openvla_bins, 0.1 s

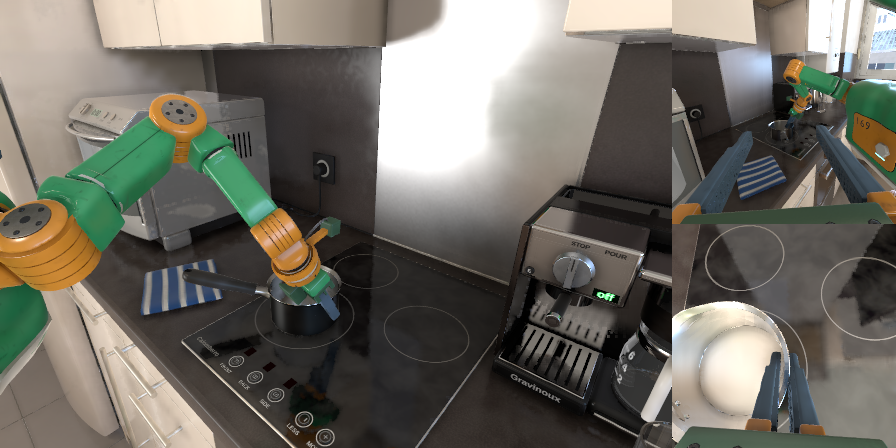R -11 155 669, 31 62 72, 67 39 -63, 8. L -597 -106 602, 100 8 -2, -5 36 -93, 80. Camera 457, 0 -91 -41

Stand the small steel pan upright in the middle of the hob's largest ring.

128 128 128 128 128 128 0 128 128 128 128 128 128 255
